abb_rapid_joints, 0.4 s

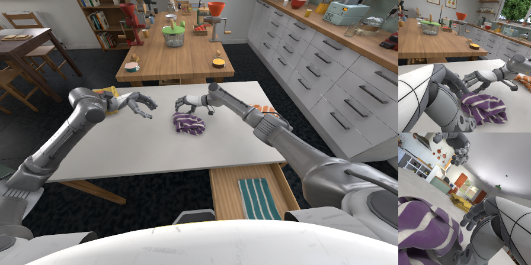R joints 53 21 -43 59 115 -47 -73, 738 47 834, 11 56 -82, 16 80 57, 50, tips 13 18 134, 25 84 136, 7 84 135, -11 84 131. L joints 24 51 -20 124 67 -59 55, 595 173 987, -12 -70 -71, -99 17 0, 49, tips 13 -18 134, 25 -83 136, 6 -84 135, -11 -84 131. Torso joints 725. Base. Camera 130 -5 1415, 60 -5 -80, -9 -100 0
T_ROB_R: MoveAbsJ [53.3,21.3,-43.1,58.8,115.2,-46.7,-72.6], vmax, fine, tool0;
T_ROB_R: g_MoveTo 50.0;
T_ROB_R: Set_thumb [13.2,17.8,133.6];
T_ROB_R: Set_index [25.0,84.1,135.9];
T_ROB_R: Set_middle [6.8,83.9,135.2];
T_ROB_R: Set_ring [-11.2,83.8,131.4];
T_ROB_L: MoveAbsJ [23.9,50.8,-19.7,123.5,66.7,-58.6,55.3], vmax, fine, tool0;
T_ROB_L: g_MoveTo 49.2;
T_ROB_L: Set_thumb [13.3,-18.2,134.1];
T_ROB_L: Set_index [24.9,-83.5,135.6];
T_ROB_L: Set_middle [6.3,-83.7,135.4];
T_ROB_L: Set_ring [-11.4,-84.0,131.5];
Set_torso [725.1];
Set_base [0.0,0.0,0.0];

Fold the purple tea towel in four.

T_ROB_R: MoveAbsJ [53.7,20.1,-43.3,58.2,114.6,-46.0,-72.2], vmax, fine, tool0;
T_ROB_R: Set_thumb [13.5,17.1,133.7];
T_ROB_R: Set_index [25.6,84.7,136.0];
T_ROB_R: Set_ring [-11.1,83.8,130.9];
T_ROB_L: Set_thumb [13.0,-18.5,134.1];
T_ROB_L: Set_index [24.9,-83.0,135.5];
T_ROB_L: Set_middle [6.2,-83.3,135.3];
T_ROB_L: Set_ring [-11.3,-83.6,131.5];
